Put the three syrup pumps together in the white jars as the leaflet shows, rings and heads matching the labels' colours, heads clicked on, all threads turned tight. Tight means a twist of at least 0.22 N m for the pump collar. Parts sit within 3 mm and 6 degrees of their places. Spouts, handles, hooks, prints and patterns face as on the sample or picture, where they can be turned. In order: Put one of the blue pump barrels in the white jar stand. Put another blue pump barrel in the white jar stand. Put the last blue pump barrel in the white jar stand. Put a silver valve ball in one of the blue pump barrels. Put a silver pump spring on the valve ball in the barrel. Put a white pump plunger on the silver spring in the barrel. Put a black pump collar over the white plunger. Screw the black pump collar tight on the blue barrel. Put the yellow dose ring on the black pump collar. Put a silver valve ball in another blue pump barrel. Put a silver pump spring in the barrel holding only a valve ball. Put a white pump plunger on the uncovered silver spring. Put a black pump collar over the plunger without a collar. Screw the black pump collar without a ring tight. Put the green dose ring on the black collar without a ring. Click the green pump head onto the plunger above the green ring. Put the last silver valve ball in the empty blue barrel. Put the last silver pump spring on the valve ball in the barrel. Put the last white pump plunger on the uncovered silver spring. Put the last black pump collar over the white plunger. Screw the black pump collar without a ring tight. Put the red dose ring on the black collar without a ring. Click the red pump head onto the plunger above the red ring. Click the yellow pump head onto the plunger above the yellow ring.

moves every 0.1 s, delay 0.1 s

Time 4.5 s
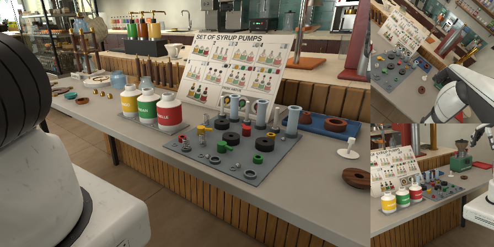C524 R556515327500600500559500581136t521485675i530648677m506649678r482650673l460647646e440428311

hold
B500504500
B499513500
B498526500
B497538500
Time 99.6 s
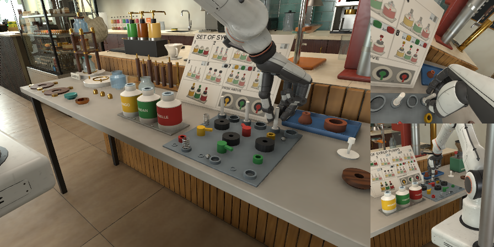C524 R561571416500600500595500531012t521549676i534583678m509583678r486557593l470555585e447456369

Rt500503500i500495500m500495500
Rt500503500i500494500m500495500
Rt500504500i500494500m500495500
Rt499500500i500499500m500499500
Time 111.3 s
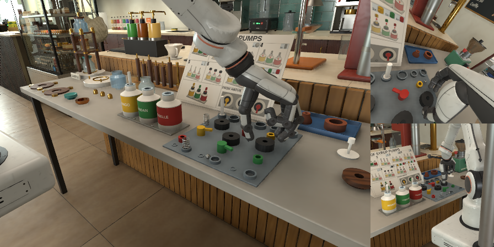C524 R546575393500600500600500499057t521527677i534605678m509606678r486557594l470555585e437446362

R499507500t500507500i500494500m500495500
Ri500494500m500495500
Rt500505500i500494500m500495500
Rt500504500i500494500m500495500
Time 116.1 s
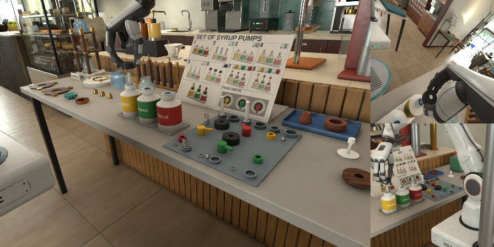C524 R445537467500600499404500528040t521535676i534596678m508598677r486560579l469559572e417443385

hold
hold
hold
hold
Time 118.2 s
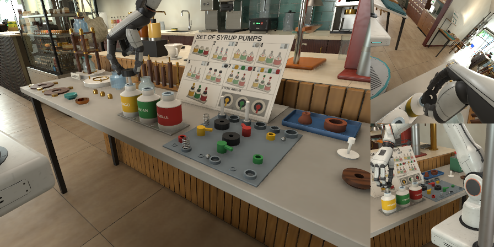C524 R445543467500600499404500528040t521535676i534596678m508598677r486560579l469559572e418444386

R500504499
R500505499
R500505499
R499504499
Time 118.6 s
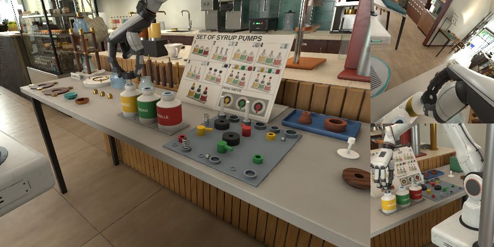C524 R445545467500600499404500528040t521535676i534596678m508598677r486560579l469559572e419445387

R499504499
R499505498
R500505498
R500504499
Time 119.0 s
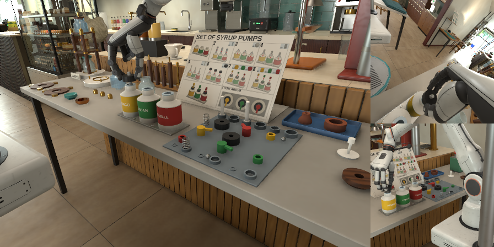C524 R445548467500600499404500528040t521535676i534596678m508598677r486560579l469559572e419445387

R499504499
R499504499
R499504499
R499505499
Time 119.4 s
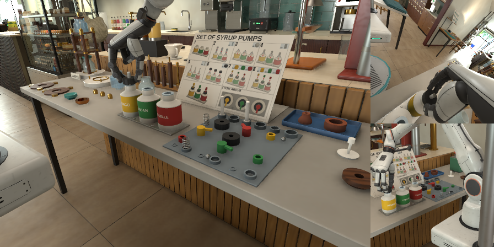C524 R445550467500600499404500528040t521535676i534596678m508598677r486560579l469559572e419446388

R499505499
R500504499
R500504499
hold
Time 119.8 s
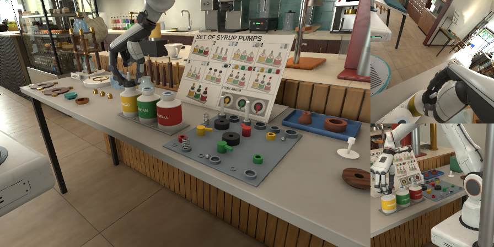C524 R445552467500600499404500528040t521535676i534596678m508598677r486560579l469559572e420446388

hold
hold
R500501498500514500500
R501501498500530500500
R501500498501542500500
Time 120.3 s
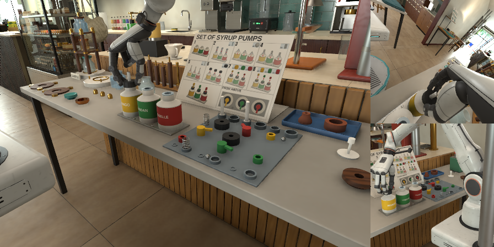C524 R445553467500600499407500536040t521535676i534596678m508597677r486560579l469559572e419445387

R501500498501549500500
R500500498501551499500
R499500498501549499500
R499500497501540498500
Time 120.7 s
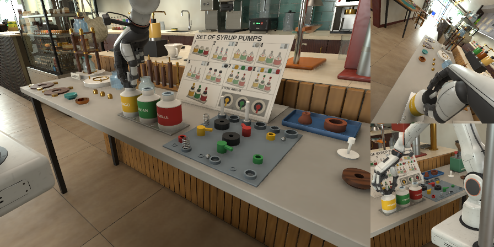C524 R445553467499600499451500587040t521535676i534596678m508597677r486560579l469559572e409435373

R500500497501531498500
R500500498501526499500
R500500498501524499500
R499500498500520499500
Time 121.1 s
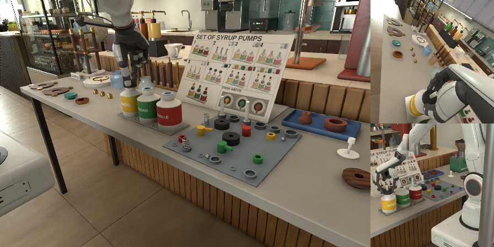C524 R445553467499600500501500600040t521536676i534597678m508598677r486560579l469559572e400431364

R500500498500515499500
R500500498500511499500
R500500498500510499500
R500500498500510499500t500514497i498490498m501493498r499501500
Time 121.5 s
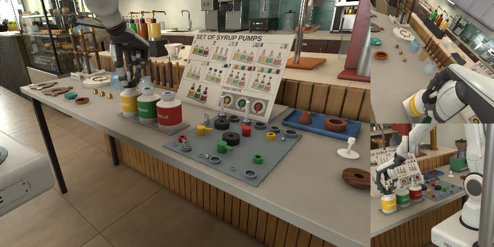C524 R445553466499600500525500597040t521536676i534597678m508598677r486560579l469559572e396430361

R500500498499511500500
R500500498499511500500
R500501498500510499500
R499501498500510499500
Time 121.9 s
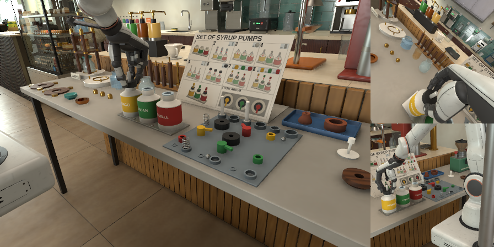C524 R445553466499600500539500592040t520536676i534597678m509598678r485561579l469559572e394429360

R500500498500510500500
R500501498499511500500
R500501498499512500500t503514497i498491498
R500500498500513500500
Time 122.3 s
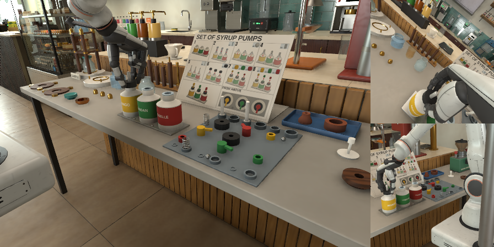C524 R444553466500600501552500585040t520536676i534597678m509599678r485561579l469559572e393429360

R500500498500512500500
R500500498499512500500
R499500499499512500500
R499500499500512500500
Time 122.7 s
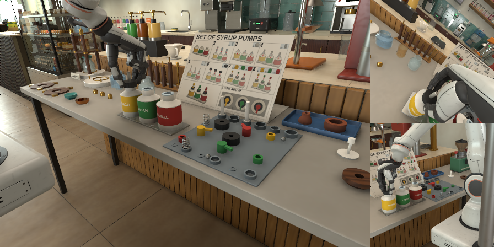C524 R444553467500600501567500574040t521536676i534597678m509599678r485561579l469559572e392429361

R500500498500512500500
R500500498499517500500
R499500499499529500500
R499501499499540500500
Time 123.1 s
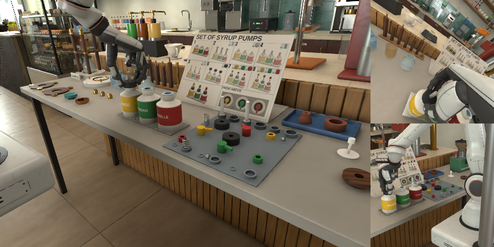C524 R444553466500600501580500560040t521536676i534597678m509598678r485561579l469559572e392430363

R500501500499547499500
R500500500499549500500
R500500500499550500500
R500500500499551501500
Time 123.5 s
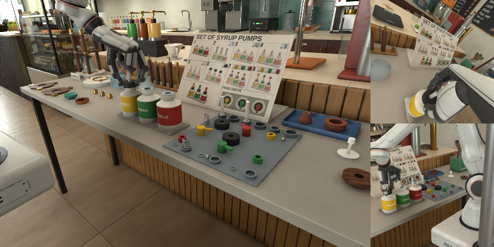C524 R445553467501600501600500493040t521536676i534596678m509598678r485561579l469559572e393434377

R500500500499552501500
R500501500499552501500
R500501500499552501500
R500501499500552501500
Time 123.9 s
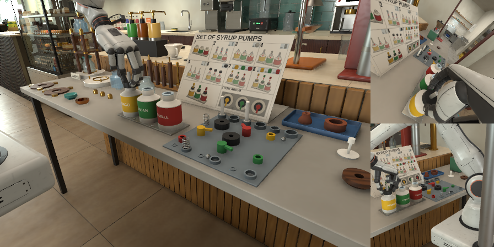C524 R445553467501600500566499425040t521536676i534596678m509598678r485561579l469559572e398445397

R500501499500552501500
R500501499501552502500
R501501499501552502500
R501501499501551502500t503512497i498493498m500495498
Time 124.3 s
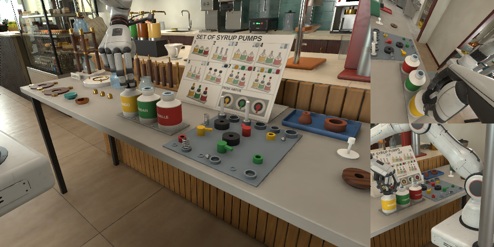C524 R445553467502600499493500400040t521536676i534596678m509598677r485561579l469559572e408457408

R501500499501545502500t501505499i499497499m500498499
R501500499501536502500t500499500i500501500m500501500
R500500499502522501500t500499500
R500500499502508501500t500498500i500502500m500502500
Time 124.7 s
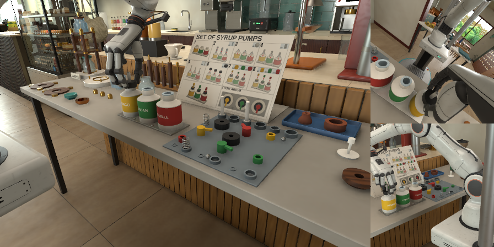C524 R445553467501600498432499426042t521535676i534597678m509599677r485561579l469559572e418461408

Rt500498500i500502500m500502500
R500499500501499501500t500496500i500505500m500504500r500500501l500500501
R500499499501489500500i500505500r500497504l500499502
R500499499500476500500t501497500i500503500r500497509l501497508
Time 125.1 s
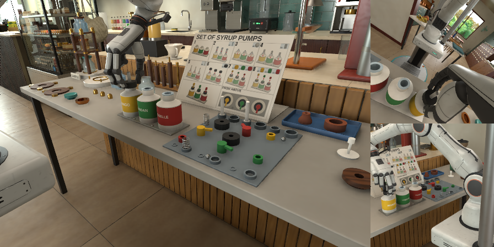C524 R445554467500600499427499431048t520532676i534600678m509602677r485561580l469559572e419461407

R498499500500463500500r500500506l501498505
R499499500500453500500r500499504l501498507
R498499499500448499500r500500503l501499506
R499499499499447499500l501499504
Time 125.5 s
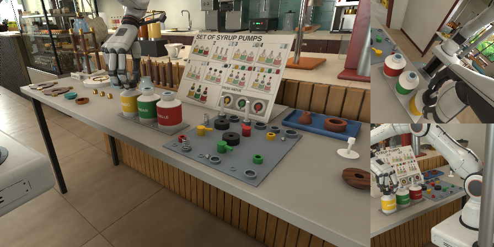C524 R445554467499600500471500404053t521529676i534604678m509604677r486558588l469556579e412460409

R499498499499448499500r500500503l501500502
R499498499499448499500r500500503
R499498499500447499500l500500501
R499498499500448499500r500499502
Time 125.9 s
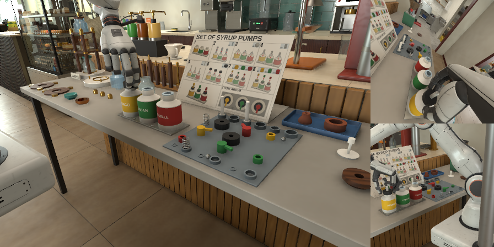C524 R445554467499600500539500408053t521529676i534604678m509604677r486558591l470555584e401449401

R499498498500447499500
R499498498500449499500
R499498498501448499500
R499498498501450500500
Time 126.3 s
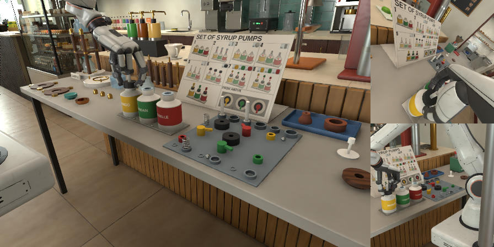C524 R445554467500600499593500464053t521529676i534604678m509604677r486557594l469555585e394437384

R499498497501451500500
R500499497501452500500
R500499497501461500500
R500498498502475500500
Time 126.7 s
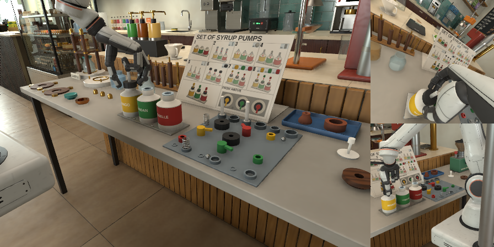C524 R444554466500600498589501546053t521529676i534604678m509604677r486557594l469555585e392430366

R500498499502485500500
R500498499501489500500
R500498499501489500500
R501499499501489500500
